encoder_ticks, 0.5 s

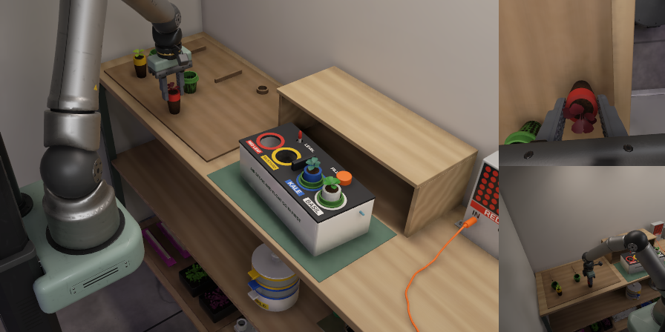R joints -46 30 -11 103 7 47 122, 443 313 70, 0 0 -100, -100 0 0, 38. Torso joints 513. Base. Camera -201 -912 921, 46 62 -63, 80 -59 0
1524,2392,1928,3224,2129,2584,3437,38,513,0,0,2048

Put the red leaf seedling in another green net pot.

1523,2383,1926,3215,2126,2602,3439,31,513,0,0,2048
